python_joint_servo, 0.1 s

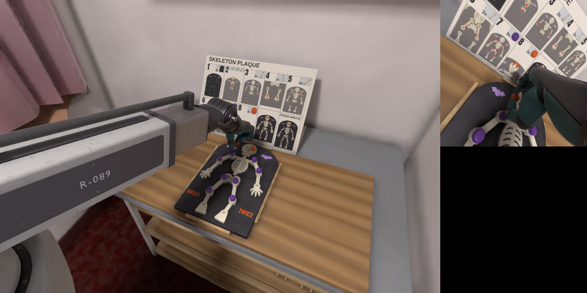R joints -10 73 93 4 -37 -7, 691 138 823, -1 -1 -100, 97 25 -1, 0, tips 18 33 104, 18 61 104, 6 35 82, -8 30 74, -17 32 66. Torso joints 691. Base. Camera 228 -307 1382, 49 57 -66, 72 -69 -6
arm.servo_j([-0.177, 1.278, 0.093, 0.069, -0.649, -0.124])
arm.gripper.move(0.000)
arm.move_thumb(0.018, 0.033, 0.104)
arm.move_index(0.018, 0.061, 0.104)
arm.move_middle(0.006, 0.035, 0.082)
arm.move_ring(-0.008, 0.030, 0.074)
arm.move_little(-0.017, 0.032, 0.066)
torso.move(0.691)
base.move(0.000, 0.000, 0.000)

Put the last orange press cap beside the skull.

arm.servo_j([-0.128, 1.273, 0.120, 0.195, -0.651, -0.330])
arm.move_thumb(0.018, 0.034, 0.103)
arm.move_index(0.018, 0.059, 0.103)
arm.move_ring(-0.009, 0.030, 0.073)
arm.move_little(-0.017, 0.032, 0.067)
